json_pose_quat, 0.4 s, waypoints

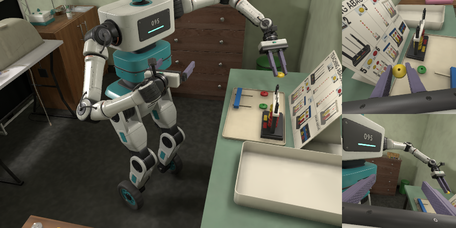R 345 -99 1111, -34 94 -7, 94 35 3, 128. L 608 348 951, 60 -50 -63, -64 -77 0, 36. Base. Camera 1070 -919 1645, -56 59 -58, 75 65 -6
{"right": {"position": [0.345, -0.099, 1.111], "rotation": [0.554, -0.409, -0.606, -0.399], "gripper": 0.128}, "left": {"position": [0.608, 0.348, 0.951], "rotation": [0.146, 0.848, -0.308, 0.406], "gripper": 0.036}, "base": [0.000, 0.000, 0.000]}

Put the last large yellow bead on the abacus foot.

{"right": {"position": [0.345, -0.099, 1.110]}, "left": {"position": [0.645, 0.247, 1.006], "rotation": [0.186, 0.815, -0.386, 0.390], "gripper": 0.026}}
